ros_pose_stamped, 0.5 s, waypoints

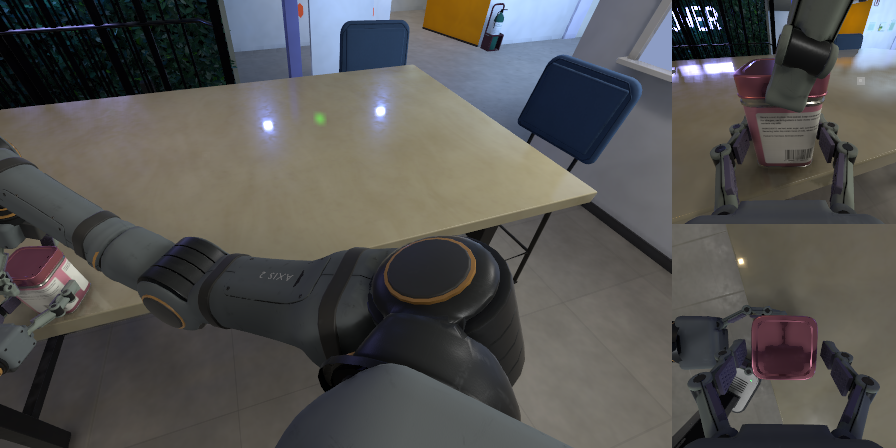R 729 -127 107, 29 17 -94, 49 -87 -1, 95. L 727 -117 48, 50 -86 -14, -87 -50 -1, 73. Camera 94 -73 550, 33 -63 -70, -89 -46 0
right_pose: {position: {x: 0.7295, y: -0.1267, z: 0.1075}, orientation: {x: -0.953, y: -0.249, z: -0.165, w: 0.046}}
right_gripper: {position: 0.0949}
left_pose: {position: {x: 0.7275, y: -0.1168, z: 0.0475}, orientation: {x: 0.653, y: -0.378, z: 0.570, w: 0.326}}
left_gripper: {position: 0.0733}

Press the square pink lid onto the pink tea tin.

right_pose: {position: {x: 0.7309, y: -0.1249, z: 0.1396}, orientation: {x: -0.953, y: -0.249, z: -0.166, w: 0.046}}
left_pose: {position: {x: 0.7274, y: -0.1170, z: 0.0472}, orientation: {x: 0.652, y: -0.378, z: 0.570, w: 0.326}}
left_gripper: {position: 0.0634}
